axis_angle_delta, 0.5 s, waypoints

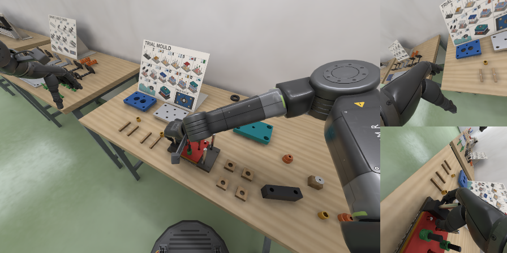R 437 50 55, 26 -14 -95, 51 86 1, 43, tips 15 18 124, 23 75 125, 6 76 125, -10 40 64, -22 40 57. L 518 440 224, 0 0 -100, -100 -1 0, 96, tips 15 12 123, 21 -106 124, 4 -106 125, -13 -107 122, -28 -104 102. Base. Head 0 46. Camera 91 3 526, 67 0 -74, 0 -100 0

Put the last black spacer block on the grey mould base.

right position: 0.0 0.0 1.1; gripper: 4.3; thumb: 0.0 0.0 0.0; index: 0.0 0.1 0.0; middle: 0.0 0.0 0.0; ring: 0.0 0.0 0.2; little: 0.0 0.0 0.3
left position: 0.0 0.0 0.0; rotation: 0.55 -0.83 0.10 0.1
base: 0.0 0.0 0.0
